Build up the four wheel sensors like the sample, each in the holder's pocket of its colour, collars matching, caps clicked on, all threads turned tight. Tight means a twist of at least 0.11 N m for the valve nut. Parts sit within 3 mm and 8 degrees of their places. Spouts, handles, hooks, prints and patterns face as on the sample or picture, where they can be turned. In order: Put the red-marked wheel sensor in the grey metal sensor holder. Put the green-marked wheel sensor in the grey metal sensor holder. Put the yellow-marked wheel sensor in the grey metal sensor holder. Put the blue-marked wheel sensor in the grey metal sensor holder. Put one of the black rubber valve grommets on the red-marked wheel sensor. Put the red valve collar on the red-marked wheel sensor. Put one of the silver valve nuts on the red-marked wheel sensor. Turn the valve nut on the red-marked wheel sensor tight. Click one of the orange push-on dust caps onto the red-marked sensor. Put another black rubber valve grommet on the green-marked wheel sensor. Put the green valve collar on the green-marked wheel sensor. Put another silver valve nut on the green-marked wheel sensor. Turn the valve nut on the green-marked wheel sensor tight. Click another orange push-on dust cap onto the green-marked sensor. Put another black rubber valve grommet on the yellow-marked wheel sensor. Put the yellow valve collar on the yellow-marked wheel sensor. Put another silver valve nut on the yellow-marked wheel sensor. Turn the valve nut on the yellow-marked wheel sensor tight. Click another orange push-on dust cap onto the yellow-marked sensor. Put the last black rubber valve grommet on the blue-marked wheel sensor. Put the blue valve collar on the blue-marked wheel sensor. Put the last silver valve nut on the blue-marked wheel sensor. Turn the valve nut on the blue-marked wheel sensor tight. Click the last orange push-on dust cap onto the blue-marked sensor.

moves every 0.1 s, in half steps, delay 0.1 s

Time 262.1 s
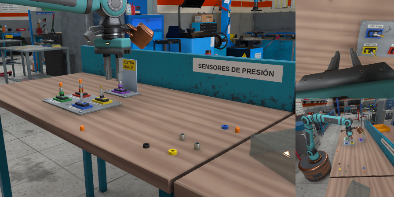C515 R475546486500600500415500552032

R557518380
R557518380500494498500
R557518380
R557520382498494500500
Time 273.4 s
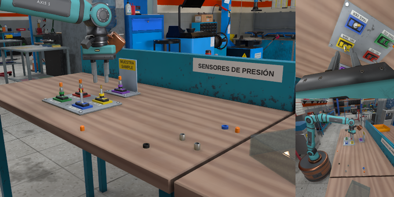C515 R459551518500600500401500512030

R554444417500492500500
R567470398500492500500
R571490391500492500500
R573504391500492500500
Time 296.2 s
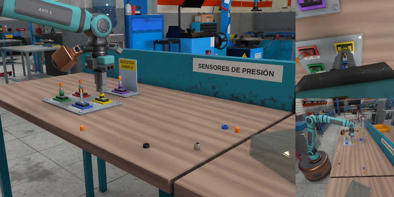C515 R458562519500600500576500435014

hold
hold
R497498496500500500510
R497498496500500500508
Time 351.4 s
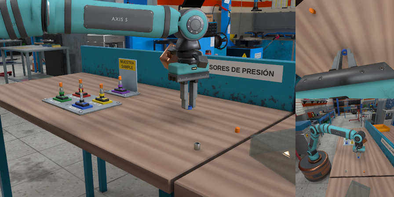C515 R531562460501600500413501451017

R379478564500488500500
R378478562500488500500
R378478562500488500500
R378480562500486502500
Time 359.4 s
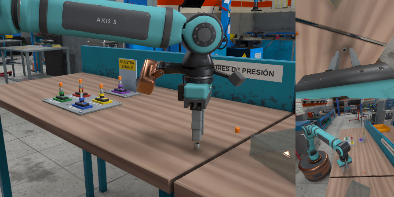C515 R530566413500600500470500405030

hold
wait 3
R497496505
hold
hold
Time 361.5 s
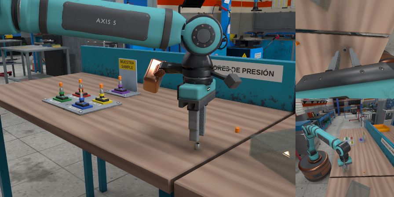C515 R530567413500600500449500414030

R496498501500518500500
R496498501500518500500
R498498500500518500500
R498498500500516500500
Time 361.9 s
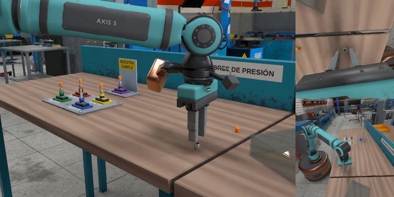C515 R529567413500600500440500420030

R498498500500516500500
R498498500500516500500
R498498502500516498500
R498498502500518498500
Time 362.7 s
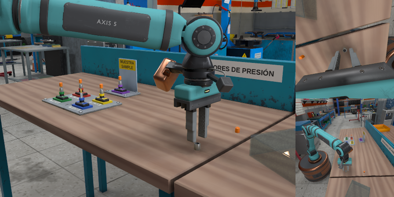C515 R530567414500600500425500434030

R498498500500516500500
R498498500500518500500
R498500500500518498500
R498500500500516498500
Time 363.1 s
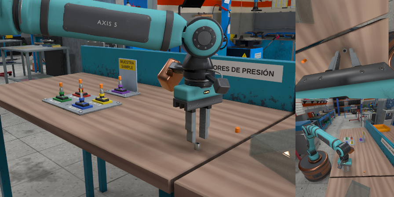C515 R530568413499600500418500442030

R498500500500516500500
R498500502500516500500
R498504502500516500500
R496506503500516500500
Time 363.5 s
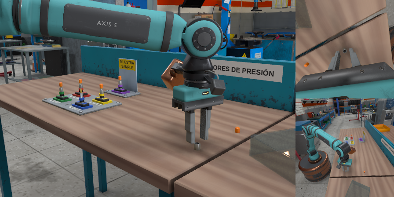C515 R530568413500600500414500450030

R496514501
R498520500
R498518500
hold
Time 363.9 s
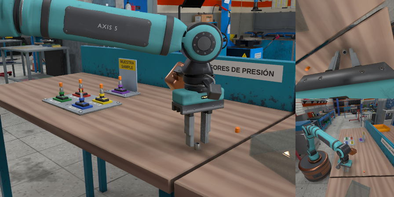C515 R530570414499600500410500457030

hold
hold
R498496500500500498470
hold
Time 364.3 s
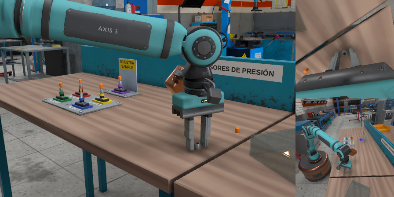C515 R530572413499600500410500457030

hold
R498496500500500500500
R498494500
R496484503
R491472508500498500500
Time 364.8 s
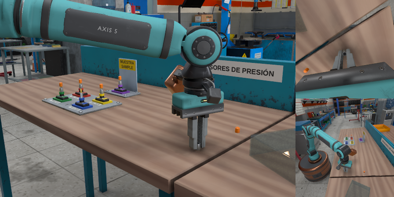C515 R530572413500600500410500457012

R475458526500490500500
R453450549500480500500
R432452574500468500500
R416460589500460500500
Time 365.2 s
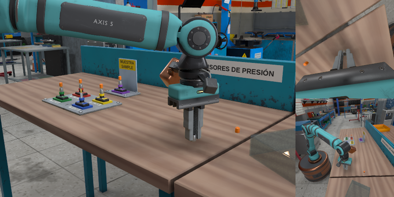C515 R526567417500600500412500452012

R408472597500456500500
R406478599500454500500
R404478600500454500500
R407480601500452502500
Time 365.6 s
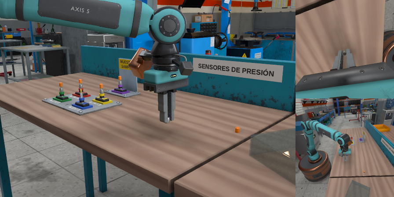C515 R511561433500600500427500432012

R407480601500452502500
R406480599500454502500
R404478600502454502500
R404478600502454500500
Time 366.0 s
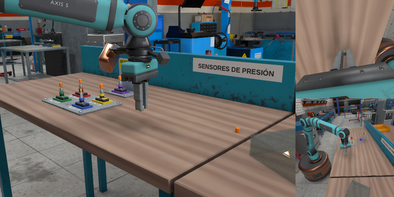C515 R495558451500600499450500413012

R406480599500454500500
R406480599500454500500
R406478599500454502500
R406478599500452502500
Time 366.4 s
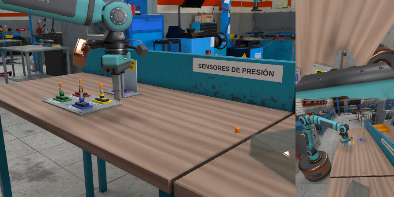C515 R478555468501600499477500403012

R406480599500452502500
R406480599500454502500
R410480596502456502500
R414482589502458500500
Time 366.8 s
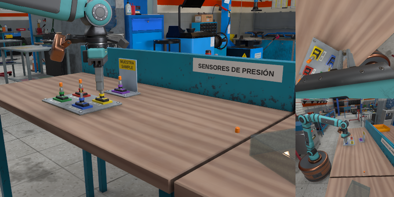C515 R463552483500600499502499400012

R427486579502462500500
R438488564500468500500
R453496549500476502500
R466506534500484502500
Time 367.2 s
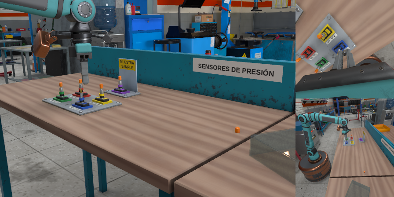C515 R449549499501600500527500404012

R479510519502490502500
R489510508
R495506503
R498504500
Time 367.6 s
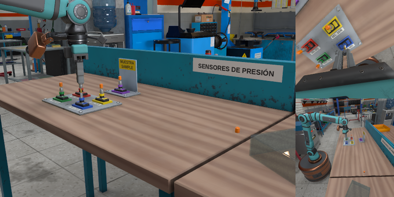C515 R443551505500600500537500407012

hold
hold
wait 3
R499498496
hold
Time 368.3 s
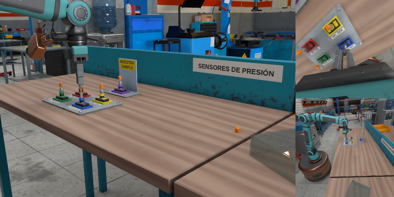C515 R443552505500600500537501407012

hold
R499496496
hold
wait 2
R498506498
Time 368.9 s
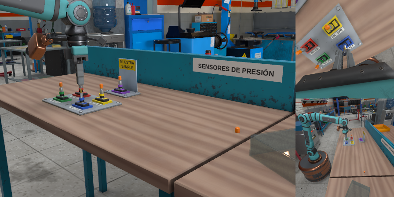C515 R443552505500600500537501407012

R498514498
R500524500
R500530500
R500536498
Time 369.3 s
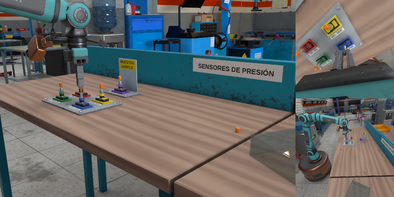C515 R443554505500600500537500407012

R498538498
R498530498
R498520498
hold
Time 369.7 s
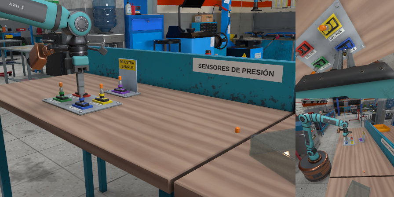C515 R443560505500600500537500407012

R500502498
hold
hold
R500502498500546500500
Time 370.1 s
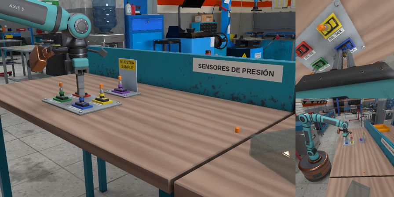C515 R443562505500600500537500407012

R500502498500592500500
R500502498500626500500
R500502498500634500500
R500502498500636500500
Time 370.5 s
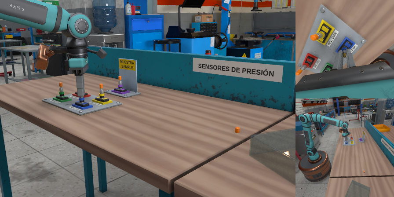C515 R443562505500600500495500400012

R500502498500636500500
R500502498500636498500
R498500498500636498500
R498500498500636498500
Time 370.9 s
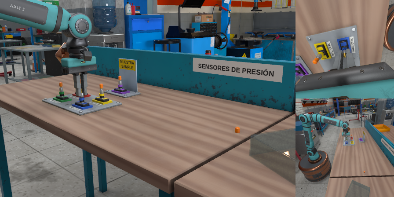C515 R443562505499600500423499437012

R497500496502636500500
R497500496502636500500
R497500496500636500500
R500500498500636500500
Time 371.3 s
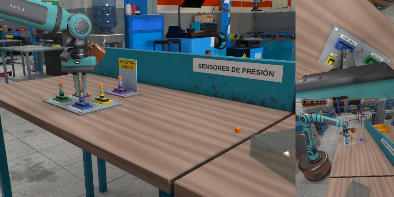C515 R443562505500600500400500504012

R500500498500634500500
R500500498500636500500
R498500498498636500500
R498500498498636500500
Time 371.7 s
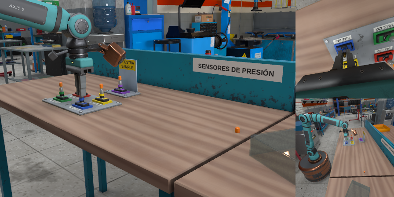C515 R443562505500600501444499583012

R498500498498636500500
R498500498500636500500
R498500498500636500500
R498500498500636500500
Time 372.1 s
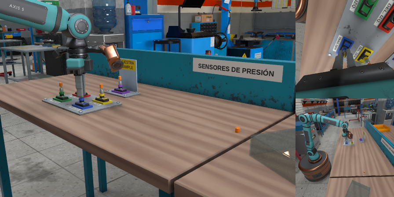C515 R443562505500600500523500597012

R498500500500636500500
R500500500500636502500
R500500500500636502500
R500500498500636502500
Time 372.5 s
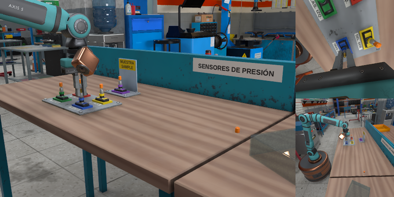C515 R443562505500600500582499557012

R498500498500636500500
R498500498500634500500
R500500498500628500500
R500500498500590502500
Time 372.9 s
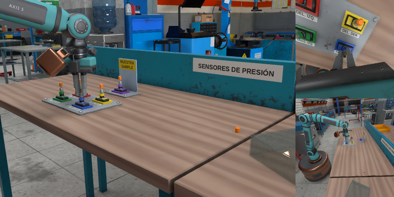C515 R443562505500600500595500468012

hold
R500500498500514500500
hold
hold
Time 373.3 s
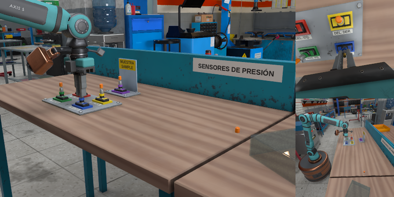C515 R443562505499600500576500435012

R500500498500500500510
R500500498500500500509
hold
hold
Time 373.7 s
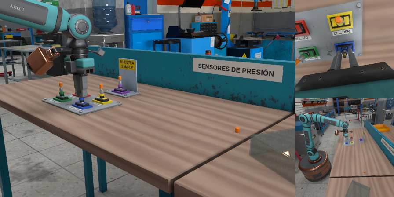C515 R443562505500600500575500434021

R498494498502492500500
R498496498502454500500
R498496498500410500500
R500498498500380500500
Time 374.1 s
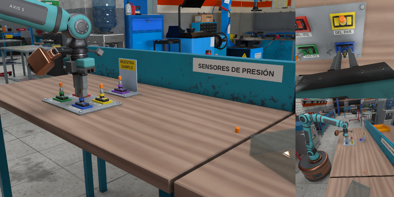C515 R443562505500600500584500446021

R500498500500370500500
R500498498500368500500
R498496498500366498500
R498496498500366498500
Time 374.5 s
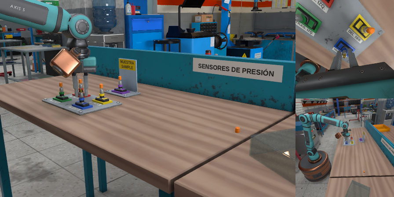C515 R443562505499600500598501522021

R498496498502366498500
R500498498502366500500
R500498498500366500500
R500498498500368500500
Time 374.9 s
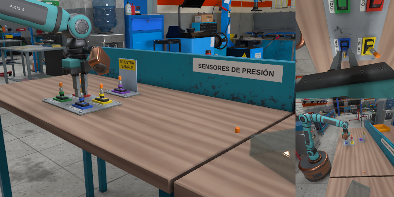C515 R443562505499600500549500587021

R498496498500368498500
R498496498502368500500
R498496498502366500500
R500498498502366500500
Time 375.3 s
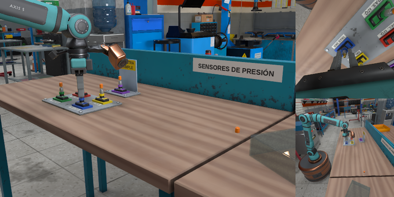C515 R443562505500600499480501598021

R500498498502366500500
R500496498502368500500
R500496498500368500500
R500496498500368500500
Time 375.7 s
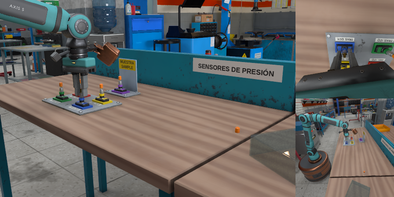C515 R443562505500600500410500543021

R498498498500366500500
R498498498500366502500
R500498498500366502500
R500498498500366502500
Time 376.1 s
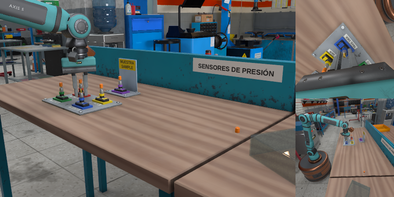C515 R443562505500600500407500463021

R500498498500368500500
R498496498500368500500
R498496498500368500500
R500496498500366500500
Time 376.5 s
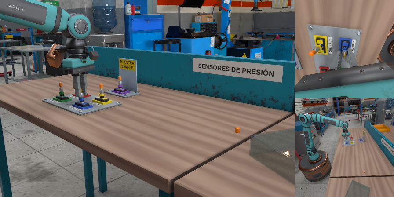C515 R443562505500600500454500411021

R500498498500374500500
R500498498500412500500
R500498498498456500500
hold
